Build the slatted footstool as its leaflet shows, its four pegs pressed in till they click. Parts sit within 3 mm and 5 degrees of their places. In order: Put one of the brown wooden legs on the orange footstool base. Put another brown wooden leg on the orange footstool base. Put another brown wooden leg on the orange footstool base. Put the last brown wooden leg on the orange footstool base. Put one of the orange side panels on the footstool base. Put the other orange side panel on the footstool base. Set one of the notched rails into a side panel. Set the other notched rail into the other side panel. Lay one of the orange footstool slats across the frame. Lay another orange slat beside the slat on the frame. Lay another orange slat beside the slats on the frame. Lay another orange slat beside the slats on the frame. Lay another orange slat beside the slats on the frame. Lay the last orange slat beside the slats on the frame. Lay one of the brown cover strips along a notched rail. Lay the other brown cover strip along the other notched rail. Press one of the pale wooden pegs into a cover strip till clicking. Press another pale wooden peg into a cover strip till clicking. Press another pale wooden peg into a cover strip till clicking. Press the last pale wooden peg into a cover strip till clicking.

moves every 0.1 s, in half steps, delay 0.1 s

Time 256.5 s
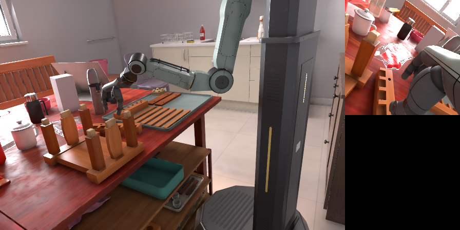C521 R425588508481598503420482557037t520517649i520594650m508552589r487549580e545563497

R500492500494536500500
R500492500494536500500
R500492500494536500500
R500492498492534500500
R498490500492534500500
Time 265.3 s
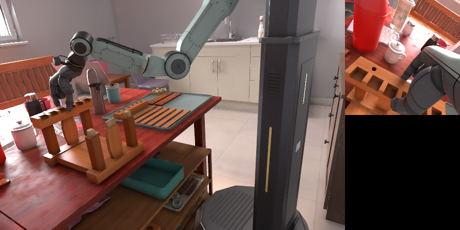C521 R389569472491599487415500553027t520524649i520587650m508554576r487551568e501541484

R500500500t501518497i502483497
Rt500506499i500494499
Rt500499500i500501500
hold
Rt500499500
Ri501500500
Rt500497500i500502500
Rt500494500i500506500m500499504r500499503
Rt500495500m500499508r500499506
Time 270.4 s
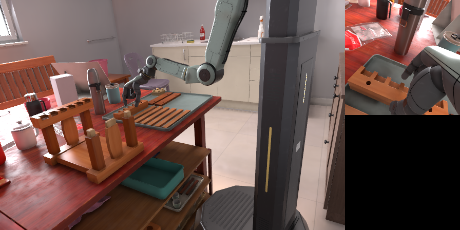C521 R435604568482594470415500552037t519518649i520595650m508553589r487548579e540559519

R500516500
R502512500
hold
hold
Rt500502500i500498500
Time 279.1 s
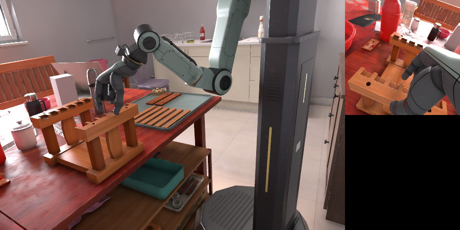C521 R442562439481594471415500553033t519520648i519592649m508553590r487548580e540560482

R486462543510502498500t501501500i501499500
R474488565516504497500t501508499i501492499m500500498r500501498
R469512583520504495500t500499500i500499500m499500500r500501500
R469522591522504495500t499503501i499498501
R471524591522506497500t499500500i499500500m500500501r500499501
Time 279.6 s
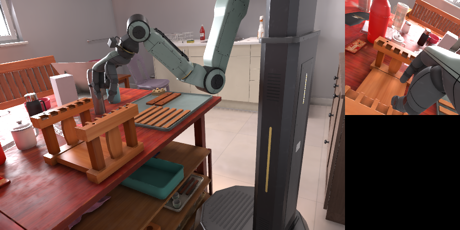C521 R436558456484597484417495555021t520528648i520583649m508553589r487549579e533558482

R477526591522504495500t500511498i501490498m500500498r500500498
R483528593522504495500t500502500i500498500m500500501r500499500
R487530593522504493500t501506499i501495499m500500499r500500499
R491532592522504493500t500496501i499504501m500500502r500500501
R495536592522504493500m500500501
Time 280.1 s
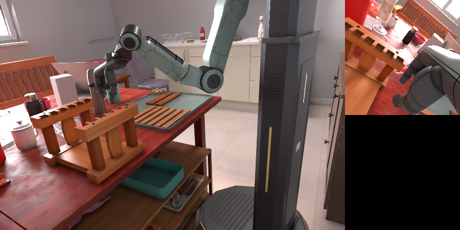C521 R431566483489599504418489556013t520534648i521579649m508552588r487548579e533559488

R499538590522502491500r500500501
R503538590520502489500
R507540588520502489500
R513544588520502489500
R517546585518502489500
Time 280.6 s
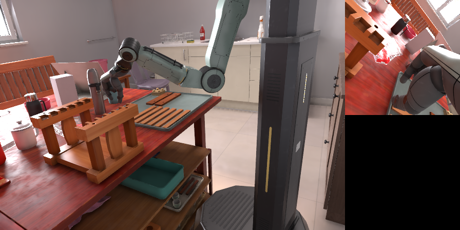C521 R432577509499597523418486555018t520530649i520582650m508552590r487548580e536560494

R519548583518502487500
R523548583518500487500
R525550581516500487500
R529552579515500485500
R533554575515500485500
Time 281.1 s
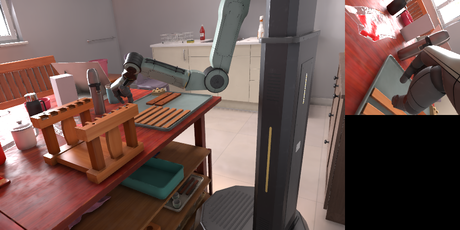C521 R438590533512592538417488554018t520530649i520582650m508552590r487548580e541562498

R537556573513500485500
R537554573513500483500
R535552569513500485500
R528540553512500490500
R519526533508500492500
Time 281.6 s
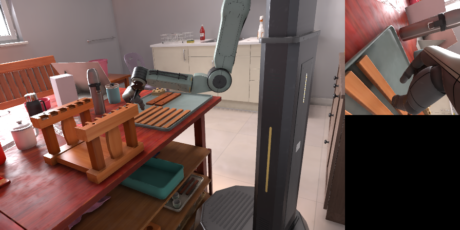C521 R448605554525584549416494553018t520530649i520582650m508552590r487548580e546563501

R509512516
hold
hold
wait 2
R494510502500498500500
R492518504
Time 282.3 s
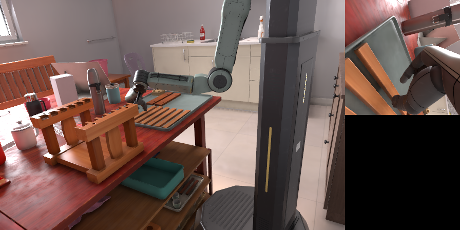C521 R450607557527582551415495553018t520530649i520582650m508552590r487548580e547563501

R494518504
R498514502
R498512500
R496512500
R496510502
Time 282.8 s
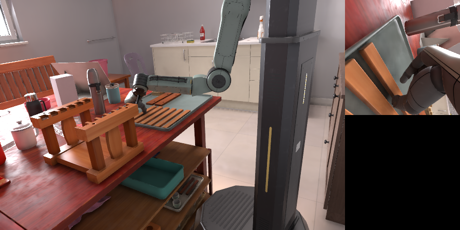C521 R449612558527582551415495552018t519530649i520582650m508552590r487548580e546563502

R500510502t500502500i500499500
R506506498t500506500i500496500
R510506496
Rt502504500i501496500
Rt502500500i500499500
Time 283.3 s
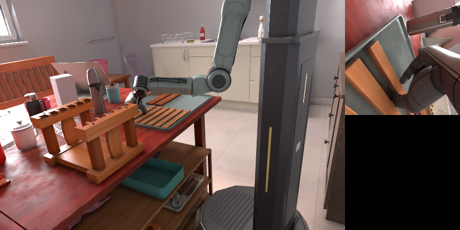C521 R449613557527582551415495552013t517534648i520580650m508552590r487548580e546563502

Rt502503499i500496499m500500499r500500499
Rt503507498i501493498m500500496r500500496
Rt503510498i501491498
Rm500500496r500500496
Rm500500496r500500497
Ri501492498m500500496r500500497
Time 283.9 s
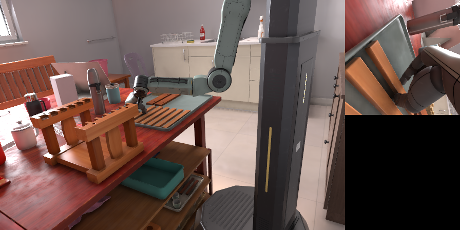C521 R449613557527582551415495552010t517536648i521576649m508552586r487548576e546563502

Rt503509498m500500496r500501497
R502502500m500500496r500501497
R502492500
R500480498m500500497r500501497
R496462488500496502500t501507499i501495499m500501497
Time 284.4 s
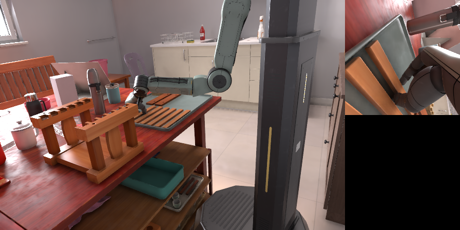C521 R449613557527582551415495552010t519536648i521576650m508553579r487549571e547563502

R491446472500490502500t500504500i500498500m500501499r500501498
R484436449500482502500t500504499i500497499m500500501r500501501
R475430431500476504500t500505499i501495499r500500501
R473430423500472504500t500506498i501493498
R473430421500472504500t500507498m500501499r500500499
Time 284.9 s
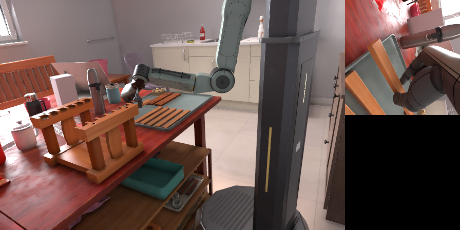C521 R445597547517582554409493541010t519536648i521577650m508553578r487551569e549563500

R473432419498472504500t500508498i501492498m500501498
R473432419498470504500t500509498i501491498r500501498
R471436419500470504500t501509498
R471438417500470504500
R471440415498468504500
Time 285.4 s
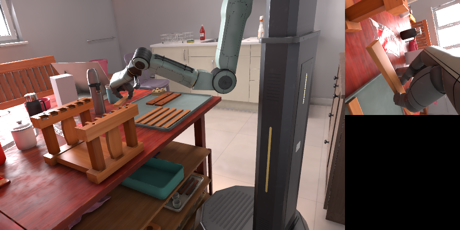C521 R437578524498582557402488513010t518536648i521576650m508554576r487551568e549563497

R469442413498468504500
R469446413498468504500
R469450411498466504500
R467456409500466506500
R467462407500466506500
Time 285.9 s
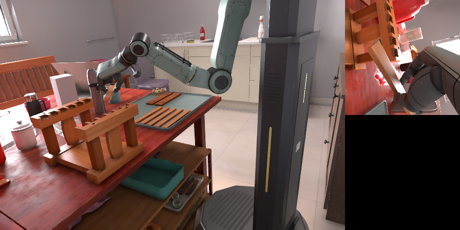C521 R428563500478582553403485483010t518536648i521576650m508554576r487552567e542562494

R466466405498464504500
R465472405498462504500
R465478405498462506500
R464482403498462506500
R464488403498462506500
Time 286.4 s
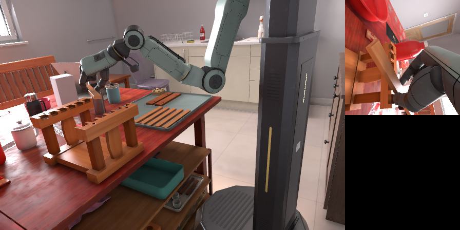C521 R418554473457580542415480451010t518536648i521576650m508554576r487552567e534559489

R462490403498462506500
R463496405498462506500
R465502405496464506500
R467512413496466506500
R471526429498472504500t500510498
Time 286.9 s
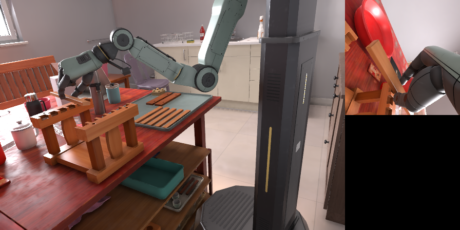C521 R408552445441578523438476425010t518536648i521576650m508554576r487552567e526556484

R482544459498482502500
R493554486
R500536500
R502512502t500508498i501492498m500500499
Rt500506498i501494498
